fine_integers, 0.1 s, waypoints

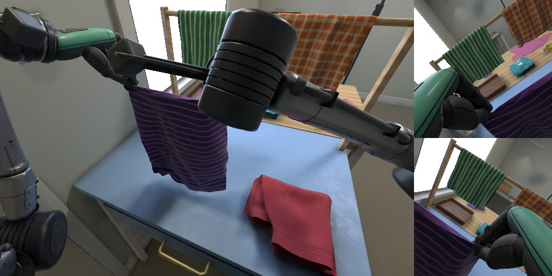R 469 27 1106, 45 14 -88, 89 -9 44, 0, tips 14 42 124, 25 45 124, 3 50 127, -13 47 121, -27 49 110. L 511 208 1128, 35 -27 -90, -82 38 -43, 0, tips 11 -41 125, 20 -48 125, 4 -51 126, -12 -47 122, -27 -49 109. Base. Head 6 32. Camera 155 9 1282, 76 8 -64, 10 -100 -2
46864,2739,110617,20817,19549,6379,0,1382,4197,12406,2513,4514,12385,284,4979,12655,-1278,4672,12120,-2708,4945,10957,51138,20751,112792,-15453,24727,-6321,0,1089,-4104,12465,1980,-4818,12486,393,-5103,12615,-1235,-4715,12191,-2707,-4885,10927,0,0,0,998,5505

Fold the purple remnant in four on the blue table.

46690,2711,110736,20568,19747,6063,0,1769,6769,11221,1928,3541,11933,475,3976,12132,-1275,4654,12111,-2713,4939,10957,50952,20987,112693,-15472,24739,-6288,0,1701,-6004,11754,1944,-3873,12092,416,-4519,12374,-1234,-4783,12189,-2745,-4957,10924,-6,-31,-1,825,5505
